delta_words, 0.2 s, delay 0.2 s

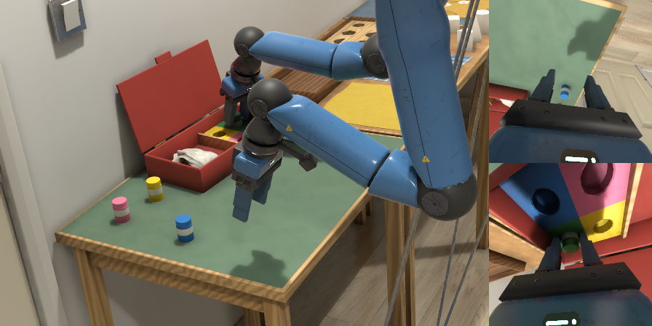R -106 804 1832, -25 92 30, -77 0 -64, 38. L -69 742 1288, -25 96 15, -51 0 -86, 57. Base. Camera 853, -5 45 89, 99 11 0

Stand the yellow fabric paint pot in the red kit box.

R left 1 up 30 near 1 tipaway 0 close 1 L right 0 B500500500
